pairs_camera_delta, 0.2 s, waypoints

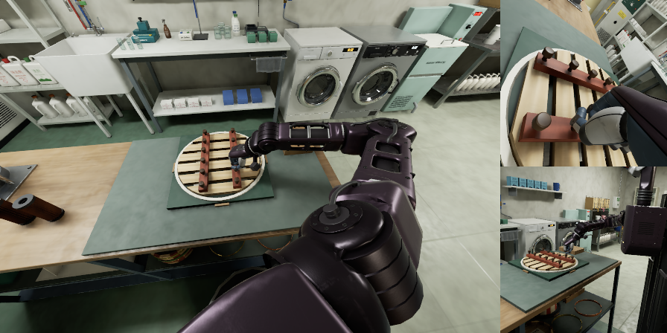R -40 5 604, 0 62 79, -90 -34 27, 0, tips 29 54 85, 17 35 53, 4 34 54, -8 32 50, -19 32 46. Base. Head -38 52. Camera 564, 0 -62 -78

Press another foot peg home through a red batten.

position x=+2 y=+15 z=+0 rotation rx=-0.5 ry=-0.2 rz=-0.3 thumb thumb_x=+0 thumb_y=+0 thumb_z=+0 index index_x=+0 index_y=+0 index_z=+0 middle middle_x=+0 middle_y=+0 middle_z=+0 ring ring_x=+0 ring_y=+0 ring_z=+0 little little_x=+0 little_y=+0 little_z=+0 | base forward=+1 left=+0 turn_left=+0.0 | head pan=+0.2 tilt=+0.0
